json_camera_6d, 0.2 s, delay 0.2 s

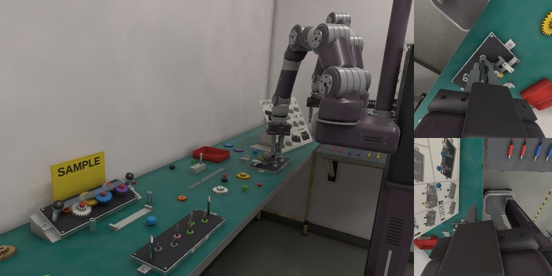R 564 -90 1573, -3 97 24, 94 11 -32, 31. L 307 54 1324, -4 97 24, -100 -4 1, 19. Base. Camera 450, 4 -97 -24
{"right": {"position": [0.564, -0.090, 1.573], "rotation": [0.339, -0.218, 0.915, 0.940, 0.112, -0.321], "gripper": 0.031}, "left": {"position": [0.307, 0.054, 1.324], "rotation": [-0.019, 0.237, -0.971, -0.999, -0.040, 0.009], "gripper": 0.019}, "base": [0.000, 0.000, 0.000]}

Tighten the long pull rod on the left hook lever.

{"right": {"position": [0.564, -0.090, 1.573], "rotation": [0.339, -0.218, 0.915, 0.940, 0.111, -0.322], "gripper": 0.031}, "left": {"position": [0.307, 0.053, 1.324], "rotation": [-0.019, 0.236, -0.972, -0.999, -0.040, 0.010], "gripper": 0.000}, "base": [0.000, 0.000, 0.000]}
